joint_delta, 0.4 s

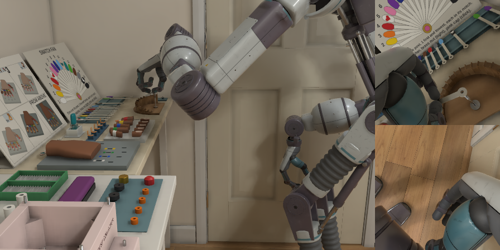R joints -9 13 -16 108 3 -75 8, 166 -155 446, -62 -13 -77, 75 17 -63, 37, tips 21 29 153, 30 87 155, 6 87 154. L joints 55 38 -40 117 13 -104 67, 677 227 858, -2 6 -100, -87 -48 -1, 0, tips 24 -46 134, 28 -69 136, 9 -54 86. Torso joints 463. Base. Camera -383 1488 1204, 55 -79 -28, -82 -57 -2

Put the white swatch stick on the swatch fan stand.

R500500500500500500500499t500500500i500500499m500500500 L496498499497495502504501t500498499i500502499m500500500 B500500500
